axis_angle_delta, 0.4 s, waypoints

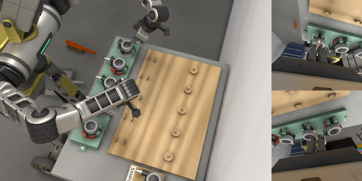R 374 -109 108, -49 0 -87, 0 -100 0, 10. L 374 242 107, -49 0 -87, 0 -100 0, 10. Base. Camera 676 -626 1174, -17 50 -85, 95 32 0

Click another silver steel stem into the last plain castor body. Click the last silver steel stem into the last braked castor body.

right position: -9.2 -4.0 -0.6; rotation: -0.05 1.00 -0.09 0.3; gripper: 0.0
left position: -9.4 1.0 -0.8; rotation: -0.28 0.94 0.21 0.4; gripper: 0.0
base: 0.0 0.0 0.0
